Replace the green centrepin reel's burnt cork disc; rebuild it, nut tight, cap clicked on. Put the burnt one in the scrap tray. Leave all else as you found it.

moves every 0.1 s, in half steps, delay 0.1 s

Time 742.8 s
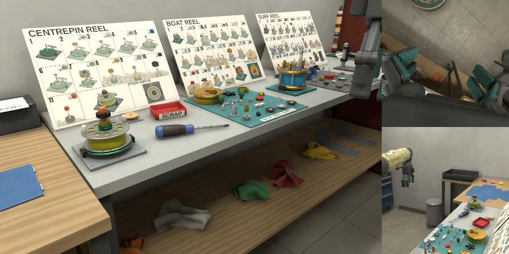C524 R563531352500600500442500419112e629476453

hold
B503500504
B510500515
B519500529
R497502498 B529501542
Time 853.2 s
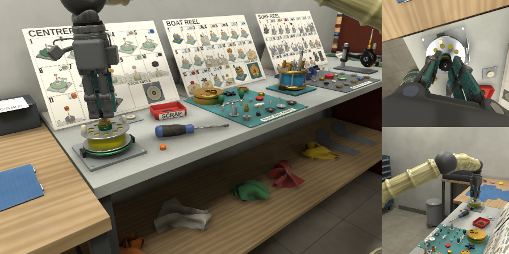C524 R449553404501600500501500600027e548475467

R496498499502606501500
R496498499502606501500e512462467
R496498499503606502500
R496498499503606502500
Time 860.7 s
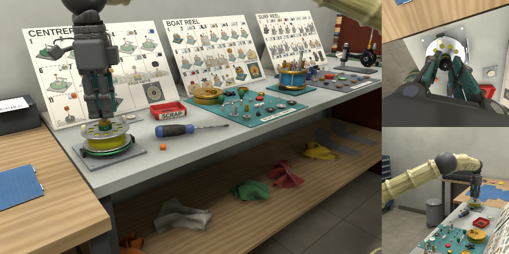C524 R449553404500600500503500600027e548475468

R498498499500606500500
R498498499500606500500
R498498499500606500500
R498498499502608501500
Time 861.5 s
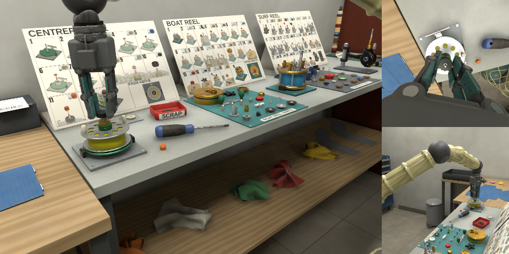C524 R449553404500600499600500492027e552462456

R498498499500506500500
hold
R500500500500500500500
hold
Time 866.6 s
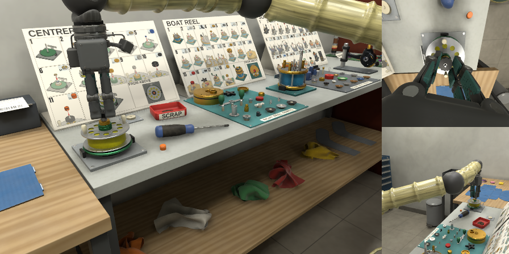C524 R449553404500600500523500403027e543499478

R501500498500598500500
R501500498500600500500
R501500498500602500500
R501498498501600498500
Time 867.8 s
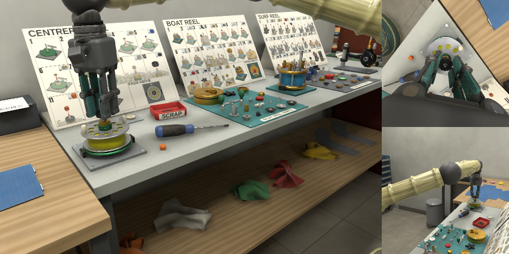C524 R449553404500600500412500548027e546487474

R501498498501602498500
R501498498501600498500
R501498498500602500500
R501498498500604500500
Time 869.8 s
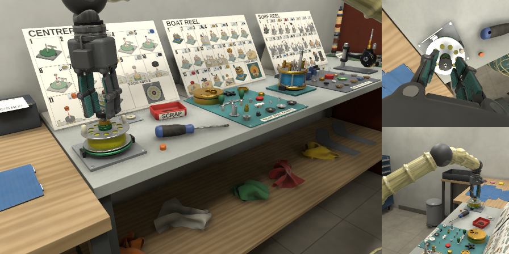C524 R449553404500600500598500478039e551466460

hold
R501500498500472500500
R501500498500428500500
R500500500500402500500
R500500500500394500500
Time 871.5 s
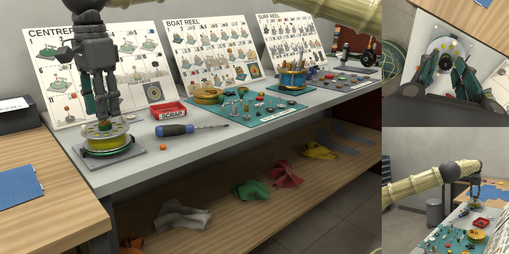C524 R449553404500600500423500564039e546486474

R501500498500400500500
R501500498500400500500
R500500500500400500500
R501500498500400500500
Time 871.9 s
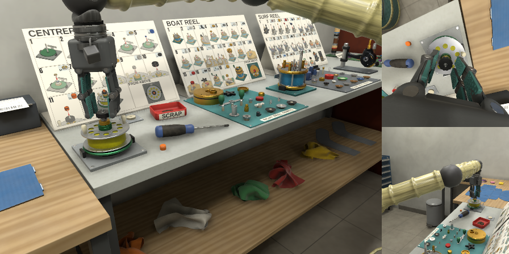C524 R449553404500600500400500492039e545491476

R501500498500398500500
R500498500500400500500
R500500500500400500500
R500502500500400500500
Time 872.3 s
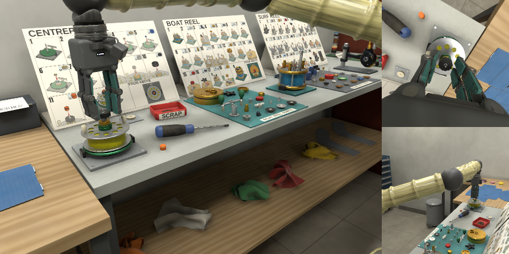C524 R449553404500600500434500425039e544494477

R500500500500406500500
R500498500500444500500
R501500498500482500500
R501500498
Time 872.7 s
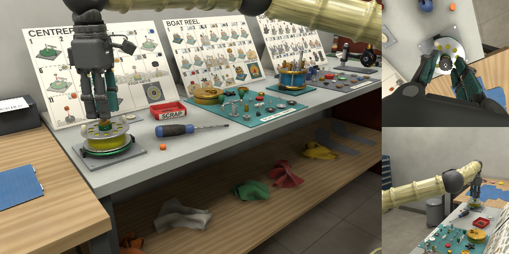C524 R449553404500600500491500400039e544497478

hold
R500498500500500500461
hold
hold
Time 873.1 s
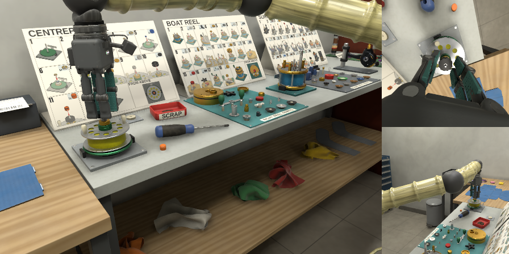C524 R449553404500600500492500400029e544497478

hold
R502500501500508500500
R502500501501544498500
R502500501501582498500
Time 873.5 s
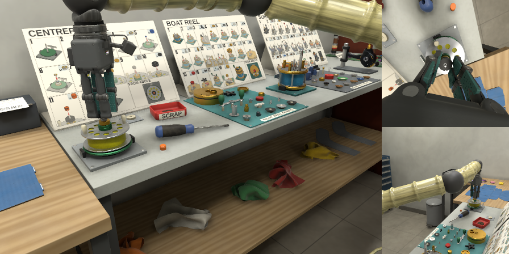C524 R449553404500600500485500401027e544497478

R503500500500600500500
R502500501501604498500
R502500501501606498500
R502500501501606498500
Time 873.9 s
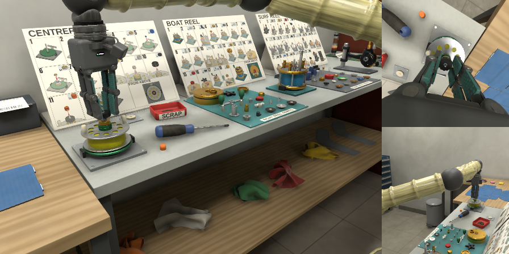C524 R449553404500600500422500438027e544494477

R502500501501604498500
R502500501501604498500
R502500501501604498500
R502500501501604498500
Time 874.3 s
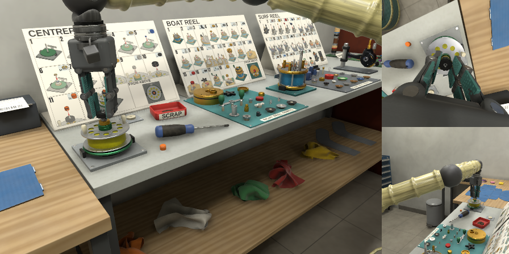C524 R449553404500600500401500512027e545490476

R502500501501604498500
R502500501501606498500
R502500501501604498500
R502500501501604498500
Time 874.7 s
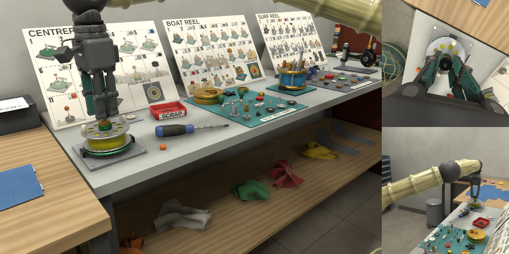C524 R449553404500600500439500580027e546485474

R502500501501604498500
R502500501501602498500
R502500501500592500500
R502500501500580500500
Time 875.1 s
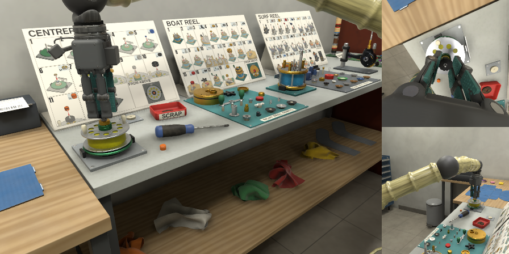C524 R449553404500600500512500599027e547480471

R502500501498566499500
R502500501500558500500
R502500501500548500500
R502500501500540500500
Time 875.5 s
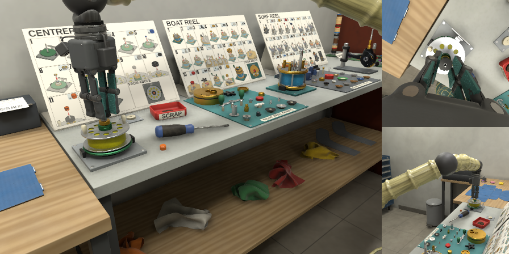C524 R449553404500600500557500582027e548476469

R502500501500532500500
R502500501500526500500
R502500501500522500500
R502500501500520500500
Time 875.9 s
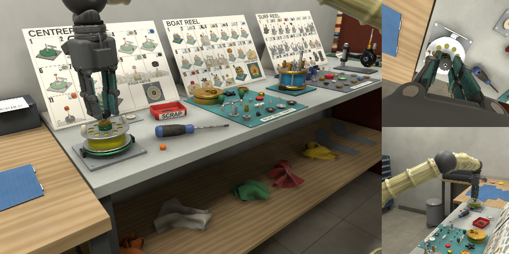C524 R449553404500600500574500568027e549474467

R502500501500514500500
R502500501500508500500
R502500501500508500500
R502500501500508500500
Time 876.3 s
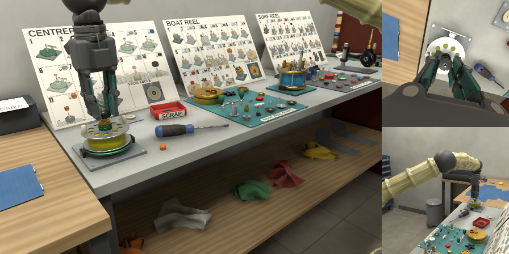C524 R449553404500600500579500561027e549473467

R502500501500506500500
R502500501500506500500
R502500501500508500500
R502500501500508500500
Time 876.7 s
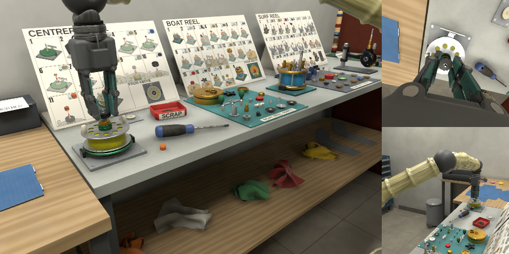C524 R449553404500600500582500558027e549473467

R502500501500506500500
R502500501500506500500
R502500501500508500500
R502500501500508500500
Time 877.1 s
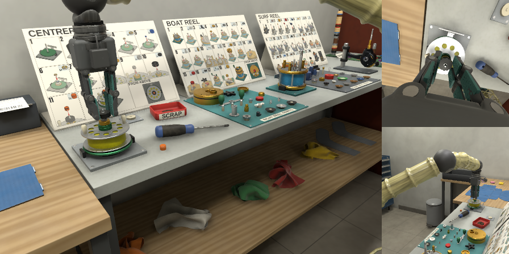C524 R449553404500600500584500554027e549473466

R502500501500512500500
R500500500500500500500
hold
hold
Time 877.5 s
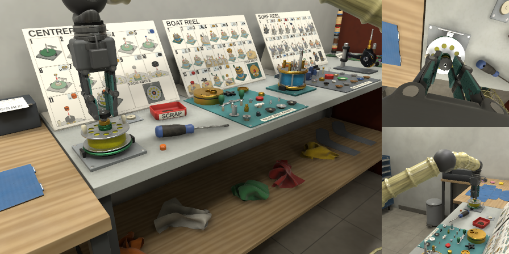C524 R449553404500600500585500553027e549473466

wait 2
R500500500500506500500
R500500500500516500500
R500500500500518500500
R500500500500520500500
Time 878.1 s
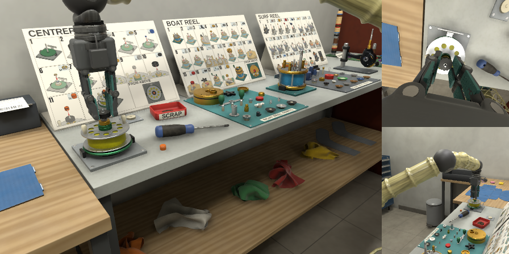C524 R449553404500600500586501550027e549472466

R500500500500518500500
hold
hold
hold
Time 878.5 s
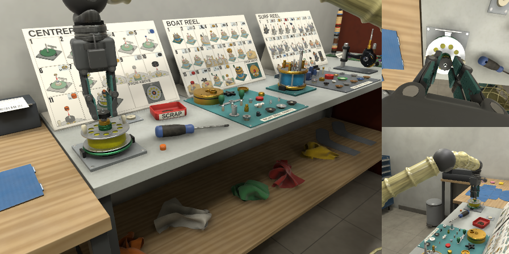C524 R449553404500600500590501543027e549472466

R500500500500504500513
hold
hold
R500498500
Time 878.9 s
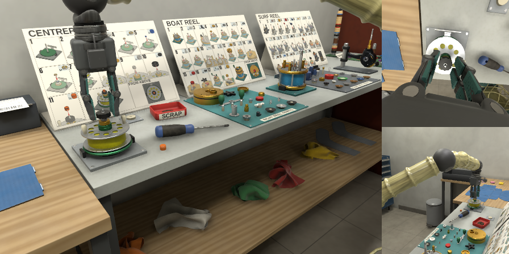C524 R449553404500600500591501542040e549472466

R503490500500478500490
R506476499500438500500
R514470500500412500500
R527470500500404500500
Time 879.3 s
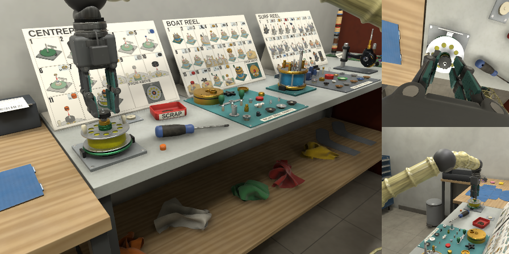C524 R449550404500600499579501561030e550472467

R542474500500402500500
R558478502500404500500
R568488502500404500500
R572502502501402498500
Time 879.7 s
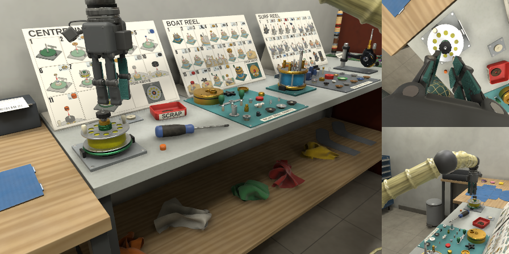C524 R458545404499600500518501598030e553473477

R568518502501402498500
R562530503501404498500
R553542501500404497500
R544556500500402497500
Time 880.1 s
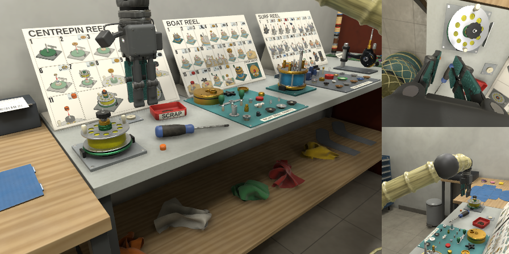C524 R473548405499600500446499584030e558476488

R530560499500404497500
R516556502498404499500
R507550500500404500500
R503544500500404500500
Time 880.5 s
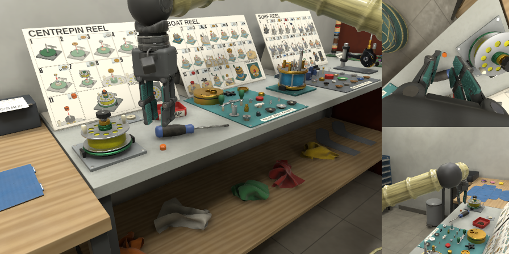C524 R480560405500600500403500525030e558485495

R502534497500404500500
R501526498500404500500
R500518500500426500500
R500506500500464500500
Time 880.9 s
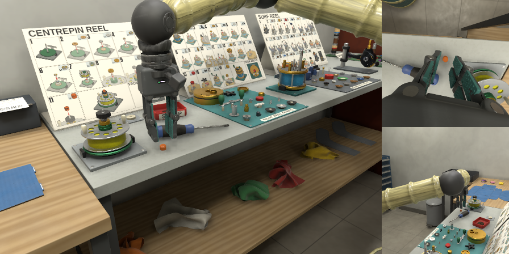C524 R480568405500600500412500453030e556493497

hold
hold
hold
hold
hold
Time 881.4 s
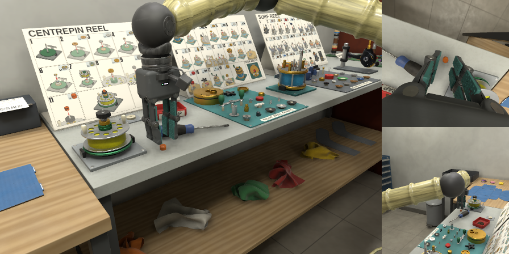C524 R480569405500600500420500440030e556494497

R500500497
hold
hold
hold
R500514500
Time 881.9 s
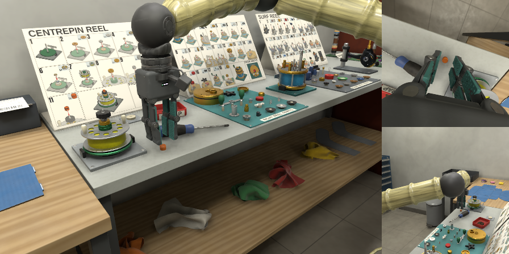C524 R480569405500600500420500440030e556494497

R500528500
R500528500
R500520500
hold
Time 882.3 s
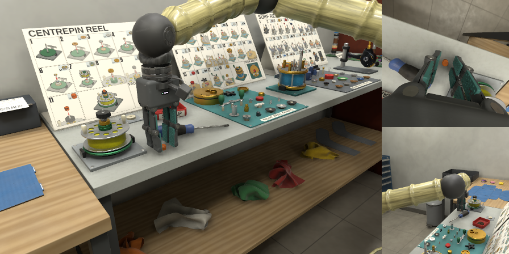C524 R480574405500600500420500440030e555496497

hold
R501500498
hold
R500500500500500500470
hold
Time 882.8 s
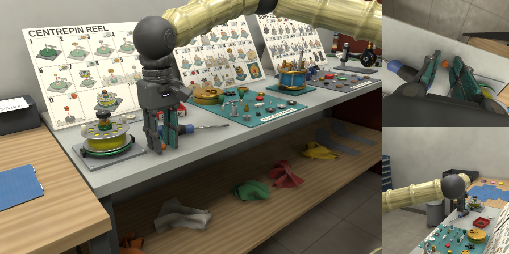C524 R480575405500600500420500440030e555497497

hold
hold
R501496498
R501476498e502496501
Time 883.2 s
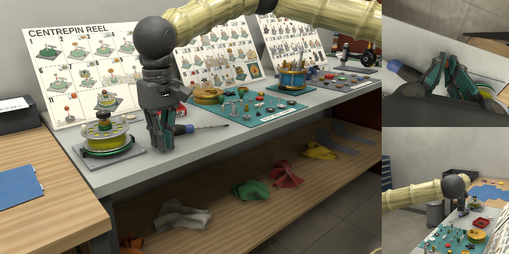C524 R480575405500600500420500440009e555497497

R500450500
R498426499
R494410498
R478402497
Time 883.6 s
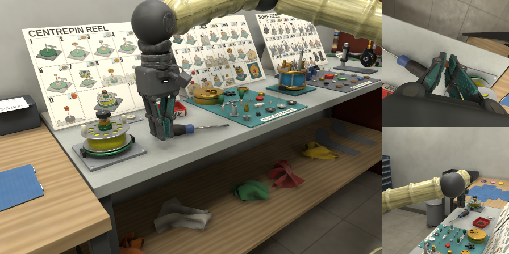C524 R480565405499600500420499440009e556493497

R458404497
R431430497
R409458497
R402486496
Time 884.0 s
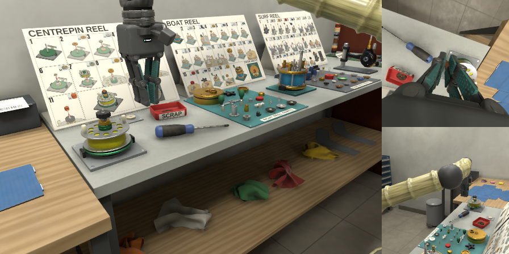C524 R471545405500600499420500440009e555486491

R406502497
R428512498
R452520498
R476518500
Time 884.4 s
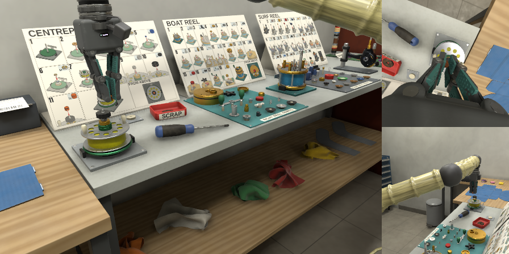C524 R452544404501600500420501440009e547489477

R492510501
R500504500
R501502498
hold
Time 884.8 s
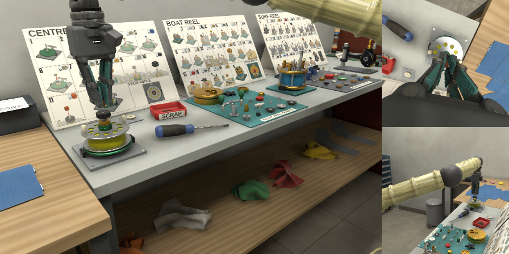C524 R449547404500600500420500440009e545490476

hold
hold
R500504500
R500508500
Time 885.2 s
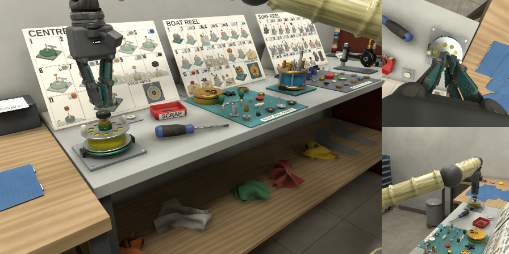C524 R449547404500600500420500440009e545490476

R500510500
R501510498
R501510498
R500510500
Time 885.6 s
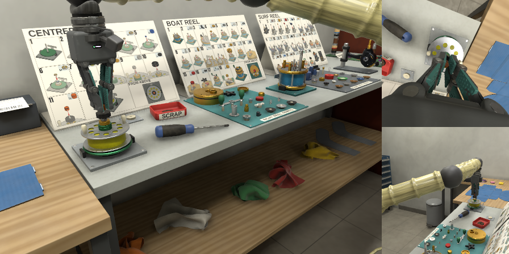C524 R449549404500600500420500440009e545491476

R500510500
R500512500
R500516500
R498518499
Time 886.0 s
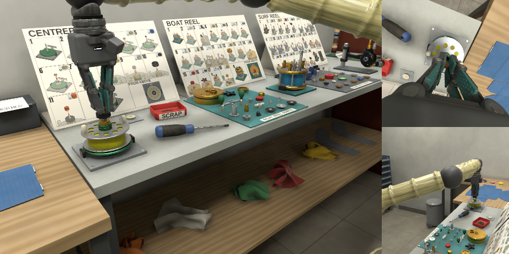C524 R449550404499600500420499440009e545491476

R498522499
R498502499
hold
hold
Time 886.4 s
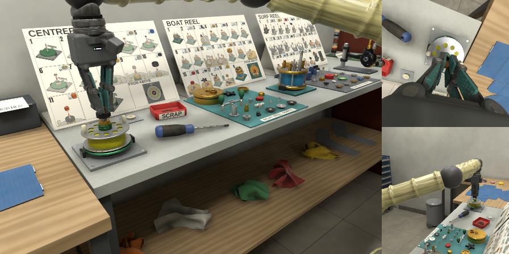C524 R449550404500600500420500440009e545491476

hold
hold
hold
R501498498
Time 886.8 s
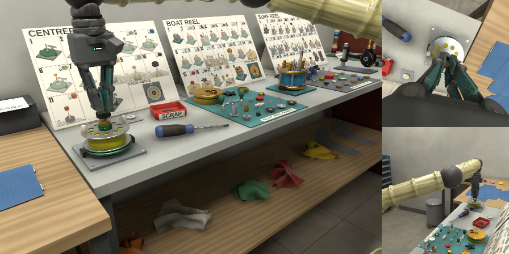C524 R449550404500600500420500440009e545491476

R501496498
hold
hold
R501494498498500499521
hold
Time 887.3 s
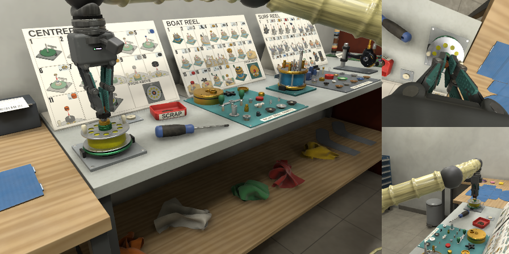C524 R449550404500600500420500440009e545491476

hold
R500500500
R500490500
R500464500
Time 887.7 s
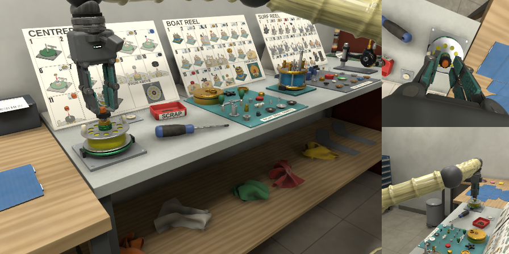C524 R449549404500600499420500440030e545491476

R509438487502500501540
R526424464502500501540
R541426443500500500540
R551442428500500500540
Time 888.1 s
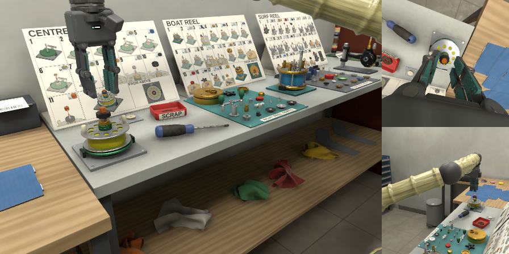C524 R451538401500600500420500440044e546485474

R554458428501500498540
R550472433500500497527
R539480445
R527490463
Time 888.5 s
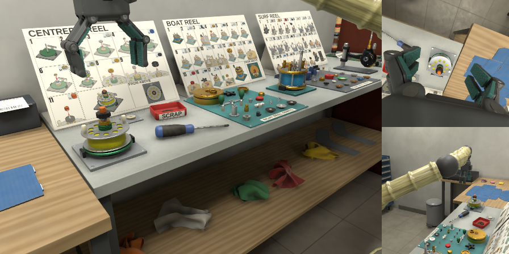C524 R463527385500600500420500440112e548478470

R515496479500500500500
R506498492
hold
hold
